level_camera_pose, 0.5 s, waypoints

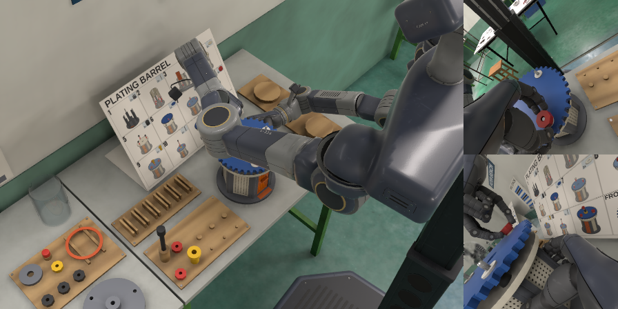R 81 1246 1016, -25 14 -96, -97 0 26, 86, tips 15 -7 124, 21 94 126, 4 95 126, -12 94 122, -28 91 108. L 2 1151 982, 0 100 0, -81 0 59, 29, tips 16 -25 124, 24 -68 125, 6 -69 125, -10 -42 56, -22 -42 51. Base. Camera 1331, 2 78 62, 100 -2 0
R520812504475514404403500526086t500500500i500500500m500500500r500500500l500500500 L500788495500600500419500559029t500500500i500500500m500500500r500500500l500500500 B500500500

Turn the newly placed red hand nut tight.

R520812504475514404403500525072t501529502i499481501m500492499r500496500l500500501 L500788495500600500401500516035t500502500i500496500m500498500r500501509l500502505
